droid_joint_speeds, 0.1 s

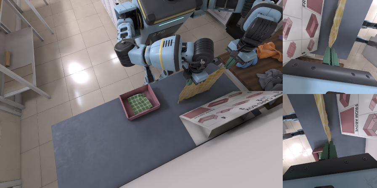R joints 133 23 -83 75 101 -102 -36, 574 -119 259, 0 5 -100, 100 1 0, 2. L joints 135 22 -88 76 104 -99 -34, 573 112 259, 0 -6 -100, -100 -1 0, 2. Torso joints 378. Base. Camera 807 -440 819, -44 13 -89, 39 92 -6

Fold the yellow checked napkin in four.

[0.00, 0.00, 0.00, 0.00, 0.00, 0.00, 0.00, 1.00, 0.00, 0.00, 0.00, 0.00, 0.00, 0.00, 0.00, 0.98, 0.000, 0.000, 0.000, 0.00]
